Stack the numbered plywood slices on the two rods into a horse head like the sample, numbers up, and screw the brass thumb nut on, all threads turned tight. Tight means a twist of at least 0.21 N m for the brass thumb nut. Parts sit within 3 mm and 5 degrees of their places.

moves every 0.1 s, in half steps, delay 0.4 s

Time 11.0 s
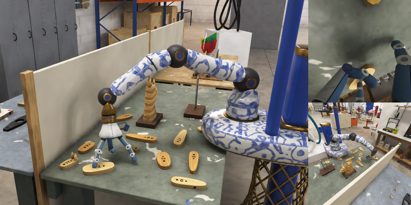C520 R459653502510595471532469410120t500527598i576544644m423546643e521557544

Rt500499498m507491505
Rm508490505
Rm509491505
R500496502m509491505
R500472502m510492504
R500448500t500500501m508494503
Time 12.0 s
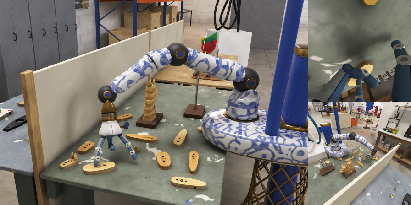C520 R459649502509595471532469410113t500527597i576544644m431537648e521555545

R500494500t500500501
Rt500499498
hold
Rt500499497
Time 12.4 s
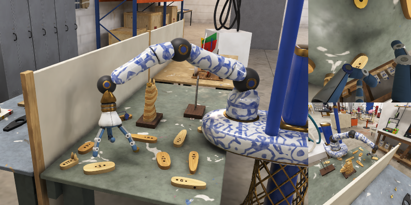C520 R459641502510595471532469410118t500528599i576544644m426542645e524550544

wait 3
R504490502t500500501
R508480503
R508476503t500501501
R506478503t500501501
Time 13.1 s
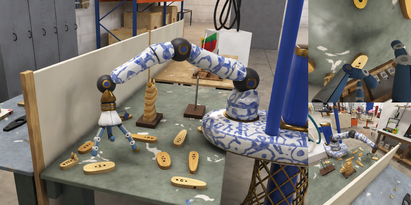C520 R459640501510595471532469410118t500527597i576544644m424543644e524550544

R504488502t500501502
R502494500
hold
Rt500499498
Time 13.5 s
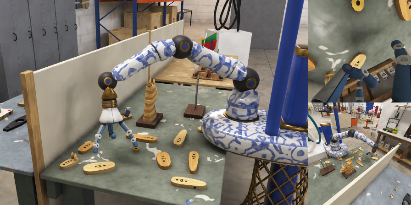C520 R460637502510595471532469410119t500527598i576544644m424543644e525547544

hold
Rt500499498 B500506500
B500517500
B500527500
B500534500
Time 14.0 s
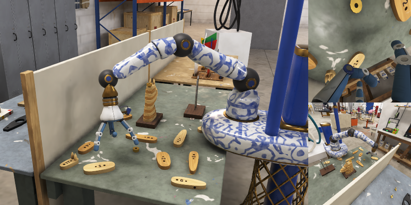C520 R460635502510595471532469410119t500528599i576544644m424543644e526545545

B500538500
Rt500500501 B500538500
R500500500 B500534500
Rt500501502 B500526500
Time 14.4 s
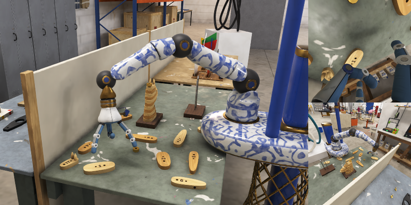C520 R459635496510595471532469410119t500527597i576544644m424543644e524545538

B500515500
Rt500501502
Rt500500501
Rt500499498
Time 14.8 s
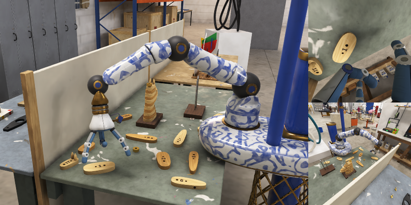C520 R454635480510595471532470410119t500527598i576544644m424543644e519545523

hold
hold
Rt500500499
hold
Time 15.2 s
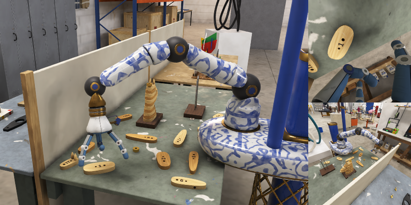C520 R453635477510595471532469410119t500528600i576544644m424543644e518545519

hold
R498500516500510500500
R497498530500522500500t500500501
R505498530500540500500
R513498523500558500500t500500502
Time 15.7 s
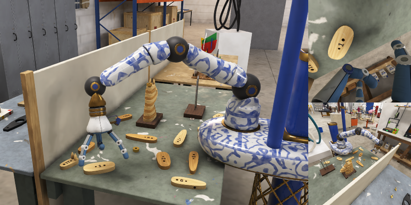C520 R453635477510595471532469410119t500527597i576544644m424543644e518545519

R518498516500564500500
R519498512500564500500t500501502
R517500508502564498500
R517500506502564498500t500500498
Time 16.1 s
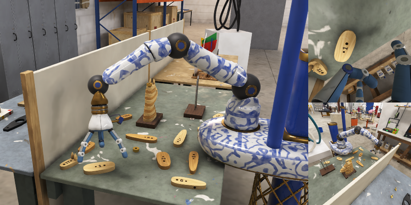C520 R453635481505595470516469406119t500527598i576544644m424543644e520541522

R516500500500564500500t500499497
R516498498500564500500
R514500496502564500500
R511500493502564500500
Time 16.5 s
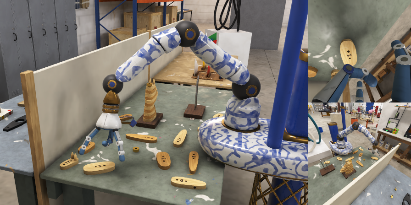C520 R456635484490595471469469410119t500528600i576544644m424544644e528531520

R509500491502564500500
R507500491502564500500e532504426
R505502489502564500500t500500501e531512422
R501500488500564500500e530520424
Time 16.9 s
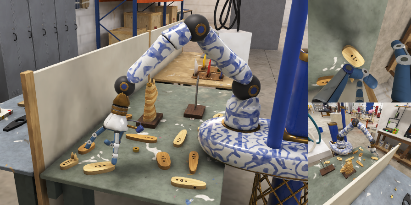C520 R459635484479595477434469432119t500527597i576544644m424544644e535525513

R499500488500564500500t500501502e526528427
R496502486502566500500e522536427
R492502487502564500500t500501502e515542432
R489504489502564500500t500500501
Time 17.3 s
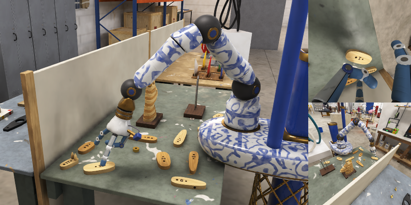C520 R460635483470595492408469476119t500527597i576544644m424544644e542525498

R487504491502566500500t500499498
R485504492500564500500
R481504494500564502500
R479506496500564500500t500499499
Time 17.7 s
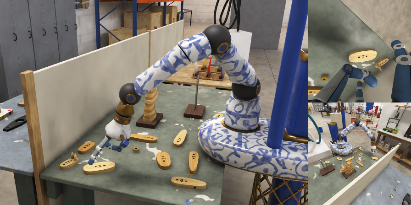C520 R459635480470595507408469523119t500528600i576544644m424544644e547532483

R478510498500564500500
R478512502502560500500
R484514502500546500500
R488516501500528500500t500501501
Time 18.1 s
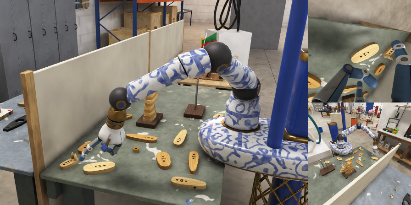C520 R456636479477595521430469564119t500527598i576544644m424544644e545545473

R492512503500514500500
R496506500498508502500t500501501
Rt500501502
R500500500500500500500
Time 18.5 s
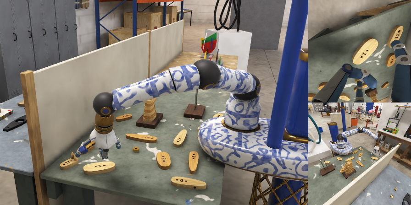C520 R452638479488595529463469588118t500526597i576544644m424544644e537557473

hold
Rt500499498
Rt500499497
hold
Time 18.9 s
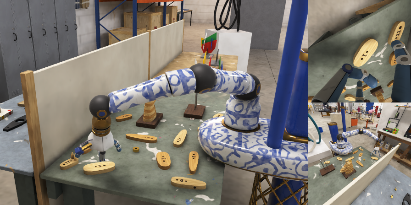C520 R451640479490595529471469590119t500527599i576544644m424544644e535560474

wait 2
R498524498
R497548494500500502500t500500501
R497554494
R500546496t500500501
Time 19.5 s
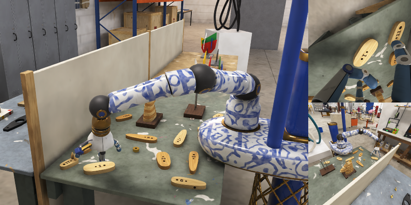C520 R451640479490595529470469590119t500527597i576544644m424544644e535561474

R500532500t500500501
R500516500t500501502
R500506500
hold
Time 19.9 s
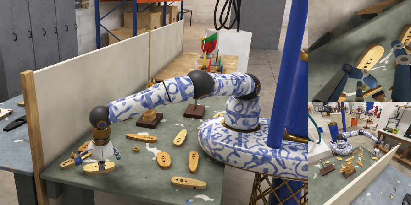C520 R450650478490595530471468590119t500527598i576544644m424544644e534565473

R500500500t500499498
Rt500499497
hold
hold
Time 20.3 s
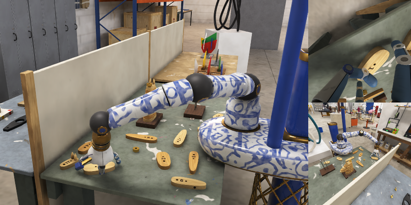C520 R450653478489595530470469590119t500528600i576544644m424544644e533568473

hold
Ri495497502m506497502
Rt500500501i485492506m516491506
Ri485492506m516491506
Rt500500501i487493504m514492504
Rt500500502i489494503m514492503
Ri486493503m517492503
Rt500501502i486495503m516494503
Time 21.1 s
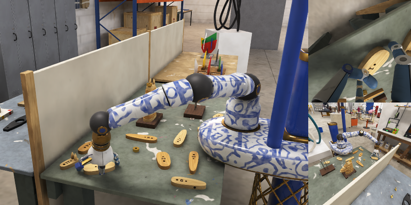C520 R450653478489595530470469590106t500527597i568539647m433539647e533568473

Rm515496503
Rt500500498i486498503
Rt500499497m514497503
hold
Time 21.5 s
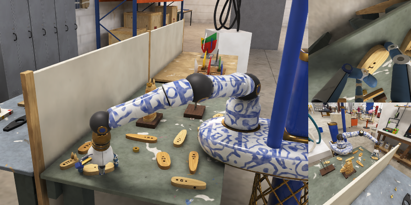C520 R450653478489595530470468590099t500527599i566535648m437533649e533568473

hold
R506476515500498500500e513482492
R512448531500496500500e525452493
R522432550500492502500
R530430567500488500500
R533430575500488500500
R533434579502486500500
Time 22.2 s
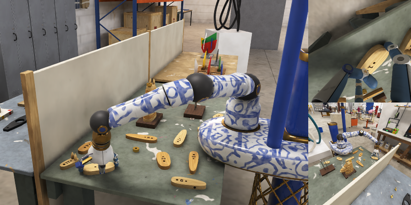C520 R451651479489595530470468590098t500527597i566535648m437533649e534567473

R533436581502484498500
R533436583502482498500
R535438583502482500500
R536438585502482500500
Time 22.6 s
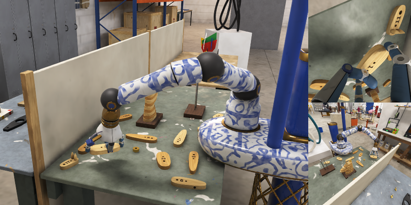C520 R456638490487595528464469588098t500527597i566535648m437532649e542548474

R536442585502482498500e531438547
R536442587500480498500e534442553
R536444587500480500500e535442560
R536446589502480500500
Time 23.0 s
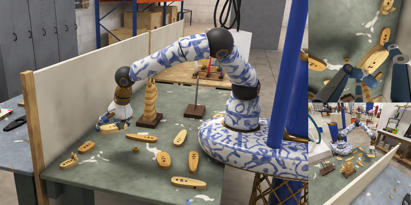C520 R463624508483595527453468582098t500527597i566535648m437532649e549531482

R536448589502478498500
R538450590502478498500
R539450592502480500500
R538452590502480500500
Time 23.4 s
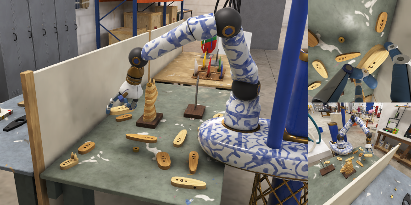C520 R472610529479595523440469573098t500527597i566535648m437532649e557517495

R539456592500480498500
R539458594500480498500
R539460594502480500500
R541464594502480500500
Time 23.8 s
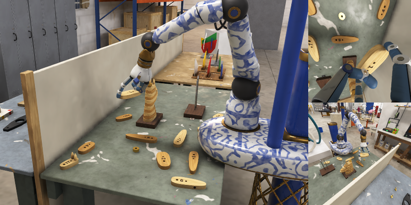C520 R480599549475595520428468562098t500527597i566535648m437532649e566506512

R543468594500482500500
R545470596500484500500
R551474593502484500500
R556478588502484500500
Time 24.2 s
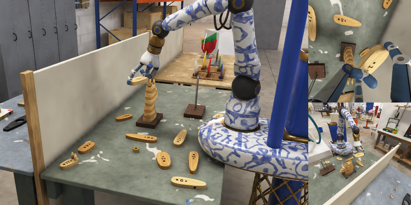C520 R488591567473595516420469551098t500527597i566535648m437532649e575501527

R564484585502486500500
R571488581502486500500
R577494574500490498500
R582500567500494498500
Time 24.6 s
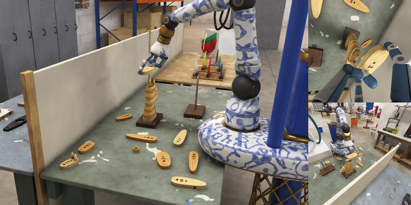C520 R500583590471595512413468538098t500527597i566535648m437532649e579500534

R587504559502496500500
R592508552
R594512546e497502508
R593518542e489504511
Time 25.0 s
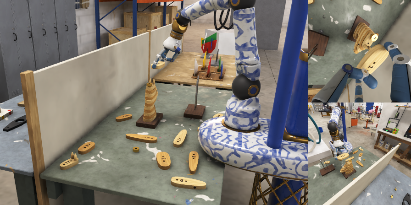C520 R515581608470595509410469529098t500527597i566535648m437532649e579500537

R595522540
R599524539
R595530538
R584536535
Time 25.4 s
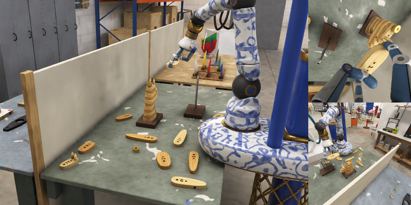C520 R536583620470595509409468527098t500527597i566535648m437532649e580501540

R563538525
R540534516
R519522508
R508512503
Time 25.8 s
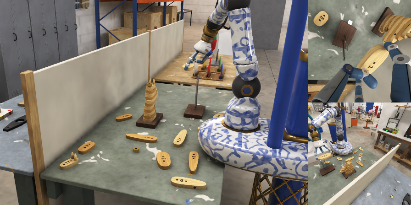C520 R557588628470595509409468527098t500527597i566535648m437532649e576502545

R504504502
hold
R500500500
hold
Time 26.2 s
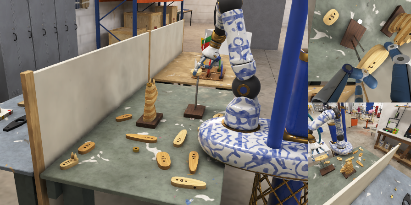C520 R567595632470595509409469527098t500527597i566535648m437532649e571505552

hold
hold
hold
hold
R502500500500498502500
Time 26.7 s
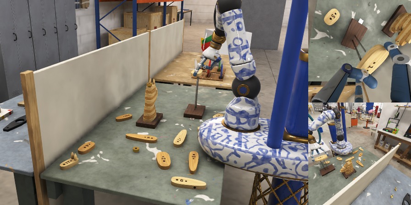C520 R567596632471595509409469527098t500527597i566535648m437532649e571505553

R508500497503496506500
R510502497503496506500
R506506497
R502508500
R500510500
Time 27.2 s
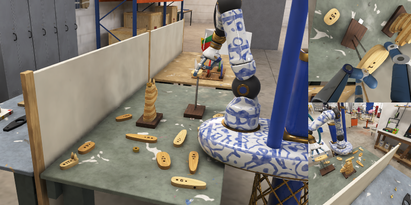C520 R568596632469595509409468526099t500527597i566535648m437532649e571505553

R502510500
R500508500
R500508500
R500508500
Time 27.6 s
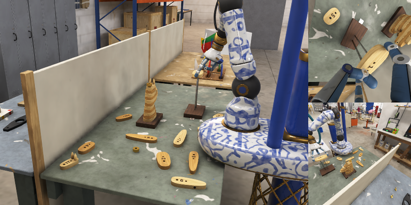C520 R569597632468594510409466525099t500527597i566535648m437532649e572505553

R500508500
R500508500
R500508500
R500510500
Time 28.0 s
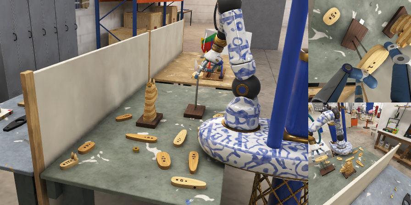C520 R569600632468594510409466525098t500527597i566535648m437532649e572505554

R500510500
R500508500
R500508500
hold
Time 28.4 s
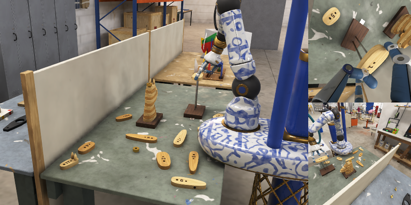C520 R569602632468594510409466525098t500527597i566535648m437532649e571505555

R498500500
R498500498
R500500498
R502500500
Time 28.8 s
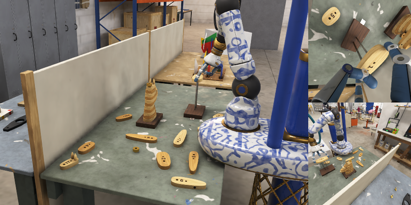C520 R569604632468594510409466525099t500527597i566535648m437532649e570506557

hold
R502500502
R500500502
R498502500e492502503
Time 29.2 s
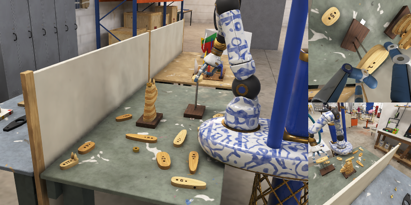C520 R569604632468594510409466525098t500527597i566535649m437532649e570506556

R498504500e492502503
R500508500e496502502
R502508500e498504502
R500506500e498502502
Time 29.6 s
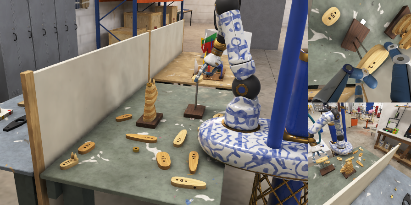C520 R569604632468594510409466525098t500527597i566535649m437532649e570506557

hold
hold
hold
R500526500
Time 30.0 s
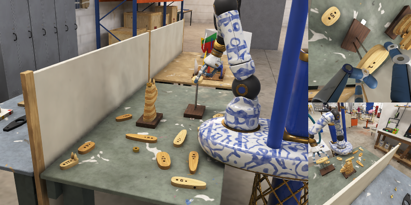C520 R569606632468594510409466525098t500527597i566535649m437532649e569507558

R500556500
R500574500
R500582500502500502500e475530549
R500588500
R500590500
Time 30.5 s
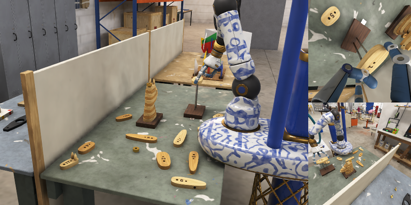C520 R569608632468594510409466525098t500527597i566535649m437532649e568508559

R500586500
R500580500
R500568500
R500548500e487532530
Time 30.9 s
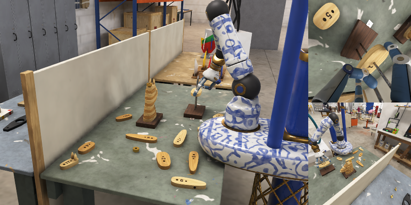C520 R569626632467594510409465524098t500527597i566534649m437532649e563514570

R500524500e489518513
hold
R500500500
hold
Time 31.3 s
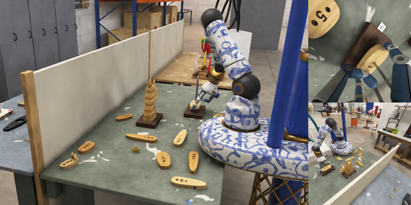C520 R569644632467594510409465524098t500527597i566534649m437532650e560523582

Rt500501502i504502499m499500501
Rt500501503i506504499m495503500
Rt500501502i506504498m495503499
Rt500499499i506504498m493505498
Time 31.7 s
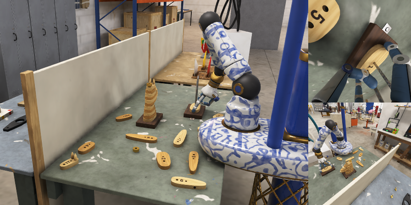C520 R569647632467594510409465524098t500527597i566534649m437532650e559526583

Rt500499497i506505496m490508495
Ri504505497m491508495
Rm495506496
hold
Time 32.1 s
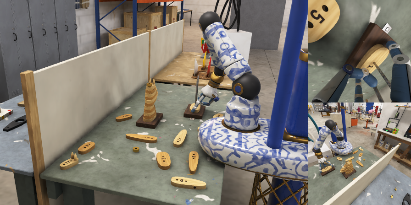C520 R569647632467594510409465524106t500528600i571538647m433534650e559526583

Ri500501500m500502499
Rt500500501
hold
hold
